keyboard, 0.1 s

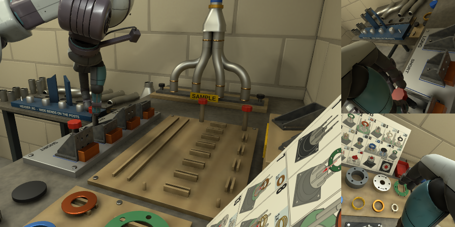R -342 -27 209, 0 100 0, 70 0 -71, 119, tips 21 -14 152, 30 130 154, 6 130 155. L -199 201 625, -1 100 0, 46 0 -89, 20, tips 22 -37 153, 34 -77 154, 9 -76 154. Base. Camera 295, 1 33 94, 100 -2 0

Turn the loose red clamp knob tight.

L> r3 q4 x1 thumb 0 4 1 index 0 -2 1 middle 0 -2 0
